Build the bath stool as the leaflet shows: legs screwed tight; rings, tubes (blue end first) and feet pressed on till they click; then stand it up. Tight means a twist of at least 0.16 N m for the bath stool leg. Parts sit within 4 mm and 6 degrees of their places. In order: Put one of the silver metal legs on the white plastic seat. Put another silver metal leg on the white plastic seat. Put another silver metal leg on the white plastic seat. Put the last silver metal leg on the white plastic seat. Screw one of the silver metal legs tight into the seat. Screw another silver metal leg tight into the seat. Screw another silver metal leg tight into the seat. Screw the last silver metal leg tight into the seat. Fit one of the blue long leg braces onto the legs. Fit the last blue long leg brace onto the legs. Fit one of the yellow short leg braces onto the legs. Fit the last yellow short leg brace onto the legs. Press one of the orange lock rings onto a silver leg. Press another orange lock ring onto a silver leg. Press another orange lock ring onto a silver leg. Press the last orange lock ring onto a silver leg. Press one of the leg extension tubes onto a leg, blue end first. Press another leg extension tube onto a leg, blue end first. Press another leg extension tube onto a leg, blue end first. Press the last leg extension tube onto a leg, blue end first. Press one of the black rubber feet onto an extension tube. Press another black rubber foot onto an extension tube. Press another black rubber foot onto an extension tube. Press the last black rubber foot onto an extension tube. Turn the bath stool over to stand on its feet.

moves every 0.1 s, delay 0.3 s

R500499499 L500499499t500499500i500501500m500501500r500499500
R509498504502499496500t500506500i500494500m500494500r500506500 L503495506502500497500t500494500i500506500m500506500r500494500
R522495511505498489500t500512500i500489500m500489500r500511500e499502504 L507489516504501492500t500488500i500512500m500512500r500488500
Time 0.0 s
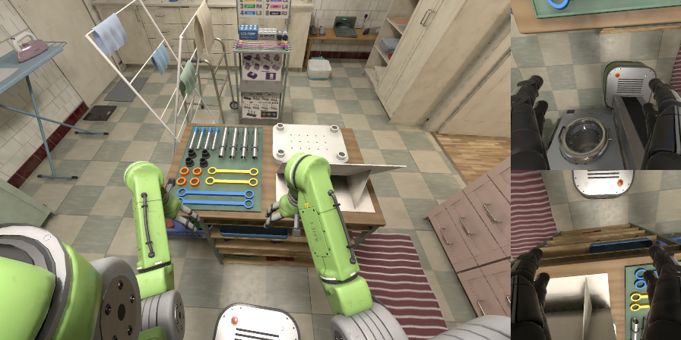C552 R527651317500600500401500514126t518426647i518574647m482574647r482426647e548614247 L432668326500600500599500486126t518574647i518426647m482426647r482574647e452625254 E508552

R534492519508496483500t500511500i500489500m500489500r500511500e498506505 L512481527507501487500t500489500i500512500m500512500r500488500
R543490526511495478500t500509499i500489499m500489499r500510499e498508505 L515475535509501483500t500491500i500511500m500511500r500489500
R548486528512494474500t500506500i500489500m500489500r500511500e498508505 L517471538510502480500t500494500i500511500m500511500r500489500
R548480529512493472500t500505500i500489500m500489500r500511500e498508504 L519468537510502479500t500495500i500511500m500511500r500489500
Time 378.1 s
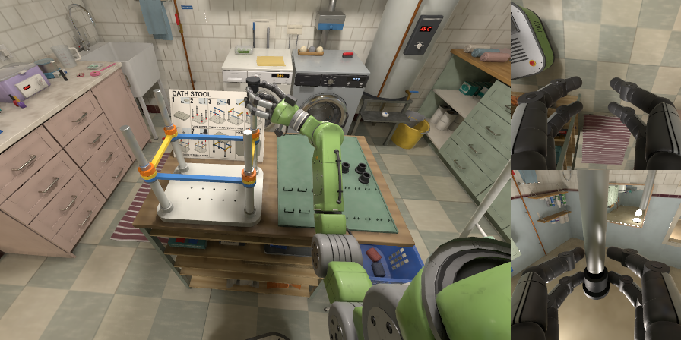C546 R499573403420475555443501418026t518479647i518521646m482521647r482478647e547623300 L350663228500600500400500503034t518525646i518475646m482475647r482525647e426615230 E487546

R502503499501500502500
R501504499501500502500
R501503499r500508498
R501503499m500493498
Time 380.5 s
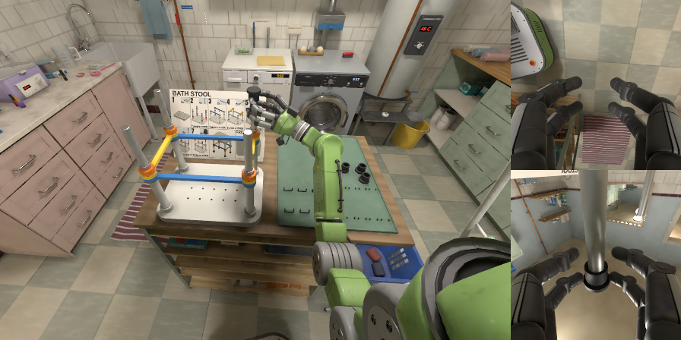C546 R504579400421474555443499418038t518473647i518527647m482526646r482475646e548627295 L350663228500600500400500503034t518525646i518475646m482475647r482525647e426615230 E487546

R498462503493500489500t500514494i500479492m500480492r500520492
R488475509495500492500t500502500i500497500m500497500r500503500
R483491511497500496500t500507498i500490497m500490497r500510498
R487506508t500513495i500482492m500482491r500518492
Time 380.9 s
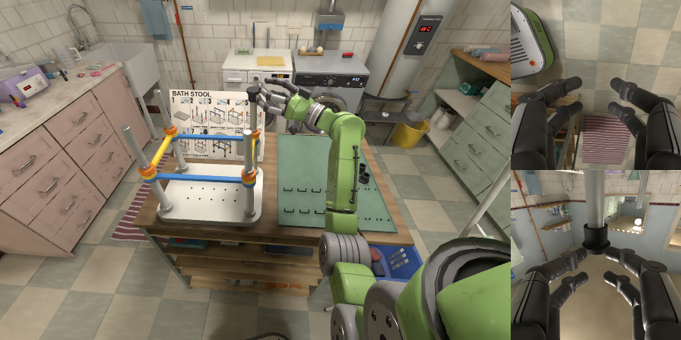C546 R507566398419486557443500418019t518482646i518518646m482517646r482482646e550621299 L350663229500600500400500503034t518525646i518475646m482475647r482525647e426615230 E487546

R494513503t500500501i500500501m500500501r500500501
R500517500t500494503i500509504m500509504r500492504
R501522500t500493503i500511505
R500522503t501493502i500512504
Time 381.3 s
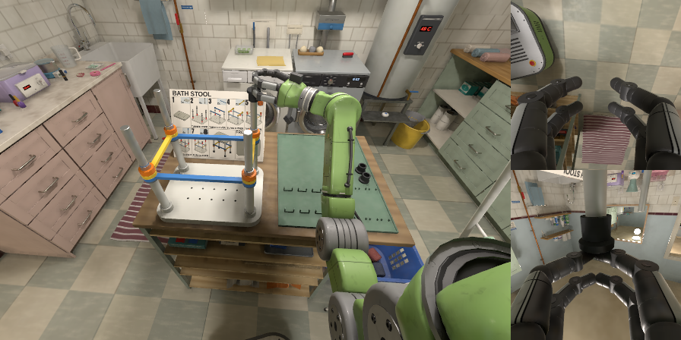C546 R501564402418493557443499418000t518492643i518504642m482505642r482494642e549614305 L350663228500600500400500503034t518525646i518475646m482475647r482525647e426615230 E487546

Rt501493503i500515505
Rt502493502i500517505 L500500502
Rt502495502i500519505
R499518504i500520505
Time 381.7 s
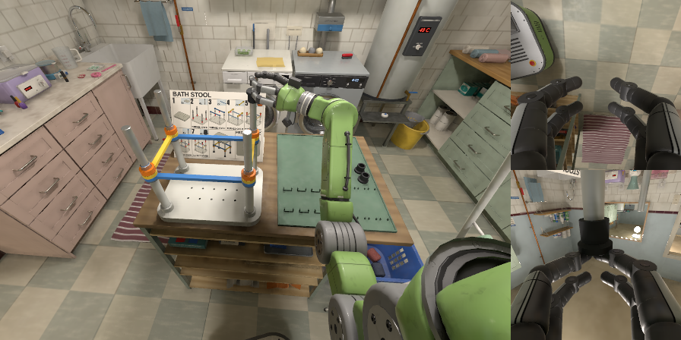C546 R501565403418491557443501418001t517488645i518505643m482514646r482486647e548616306 L350663229500600500400500502034t518525646i518475646m482475647r482525647e426616232 E487546

R499507504t501496501i500522505
R500494504498500498500t501494501i500525505m500503500r500497500
R502481506499501497500t501487501i500528503m500508500r500492500
R506472508499504495500t501483500i500521499m500513500r500487500
